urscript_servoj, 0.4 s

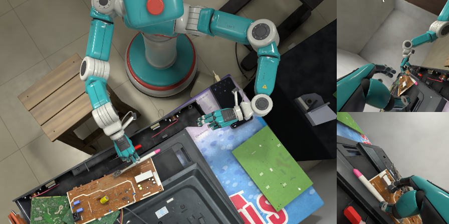R joints 91 3 -34 65 47 -63 -4, 551 39 62, 33 29 -90, 68 59 44, 23, tips 10 14 82, 15 47 83, 4 48 82, -6 27 44, -14 25 40. L joints 0 117 12 84 16 61 87, 416 229 128, 36 -58 -74, -31 67 -67, 45, tips 10 -3 82, 16 -58 83, 4 -58 83, -7 -26 44, -14 -26 39. Torso joints 45. Camera 574 146 1061, -17 -3 -98, -19 98 0
servoj([1.5915, 0.0544, -0.5991, 1.1288, 0.8272, -1.0952, -0.0650]) # right
rq_move(161) # right
set_thumb([0.010, 0.014, 0.082]) # right
set_index([0.015, 0.047, 0.083]) # right
set_middle([0.004, 0.048, 0.082]) # right
set_ring([-0.006, 0.027, 0.044]) # right
set_little([-0.014, 0.025, 0.040]) # right
servoj([-0.0049, 2.0369, 0.2124, 1.4624, 0.2870, 1.0648, 1.5240]) # left
rq_move(75) # left
set_thumb([0.010, -0.003, 0.082]) # left
set_index([0.016, -0.058, 0.083]) # left
set_middle([0.004, -0.058, 0.083]) # left
set_ring([-0.007, -0.026, 0.044]) # left
set_little([-0.014, -0.026, 0.039]) # left
set_torso([0.045])

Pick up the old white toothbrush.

servoj([1.6075, -0.0197, -0.6168, 0.9248, 0.8339, -0.9968, -0.1585]) # right
rq_move(160) # right
set_index([0.015, 0.048, 0.083]) # right
set_little([-0.014, 0.026, 0.039]) # right
servoj([-0.0046, 2.0366, 0.2121, 1.4640, 0.2868, 1.0638, 1.5237]) # left
rq_move(74) # left
set_thumb([0.010, -0.004, 0.082]) # left
set_little([-0.013, -0.026, 0.039]) # left
